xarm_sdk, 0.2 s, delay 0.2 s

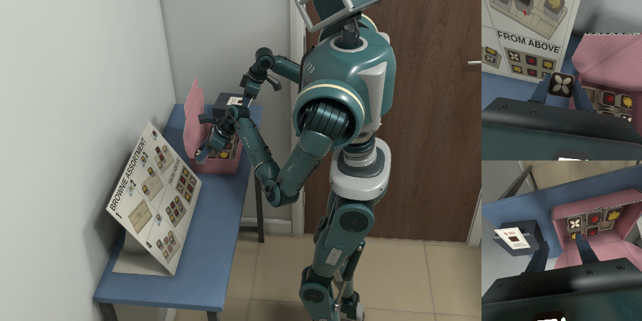R 422 -265 155, 40 6 -92, -15 99 0, 52. L 497 17 133, 64 10 -76, 15 -99 0, 42. Base. Camera -104 1393 1273, 25 -74 -62, -96 -27 -6
right.set_servo_cartesian([422.1, -264.7, 155.2, -179.7, 23.7, -171.2])
right.set_gripper_position(402)
left.set_servo_cartesian([496.8, 16.9, 133.0, -179.6, -40.7, 8.6])
left.set_gripper_position(325)
base.move(0.0, 0.0, 0.0)

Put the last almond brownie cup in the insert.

right.set_servo_cartesian([422.1, -264.8, 155.1, -179.8, 23.7, -171.2])
left.set_servo_cartesian([512.6, -69.2, 106.3, -179.9, -40.9, 7.8])
left.set_gripper_position(302)
base.move(0.2, 0.0, 0.0)
